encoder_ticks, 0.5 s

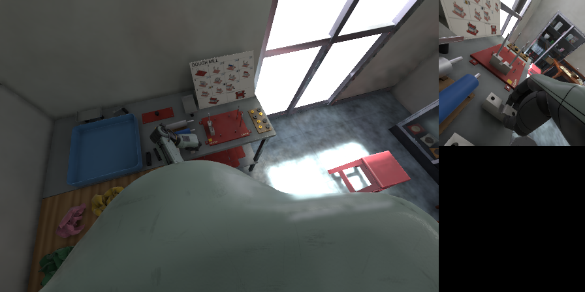R joints -12 16 72 -36 -97 102, 570 -21 846, 0 1 -100, -4 -100 -1, 18, tips 20 37 148, 30 74 149, 9 74 149, -13 48 77. Torso joints 791. Base. Camera 90 -21 1751, 43 -15 -89, -34 -94 0
1911,2227,2872,1642,943,3213,18,20,37,148,30,74,149,9,74,149,-13,48,77,791,0,0,2048

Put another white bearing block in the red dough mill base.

1959,2230,3066,1612,815,3054,3,25,75,131,28,54,142,6,55,140,-13,49,71,791,0,0,2048
